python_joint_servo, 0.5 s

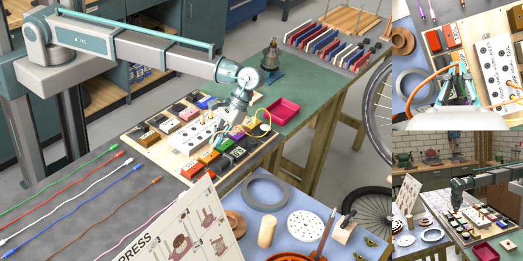R joints -14 93 165 152 -25 -106 114, 772 83 89, -14 -45 -88, -97 26 2, 5. Torso joints 624. Camera 1369 -743 960, -49 60 -63, 75 66 5
arm.servo_j([-0.241, 1.616, 0.165, 0.152, -0.432, -1.856, 1.995])
arm.gripper.move(0.005)
torso.move(0.624)

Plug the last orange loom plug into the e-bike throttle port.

arm.servo_j([-0.240, 1.606, 0.164, 0.151, -0.436, -1.839, 2.003])
arm.gripper.move(0.000)
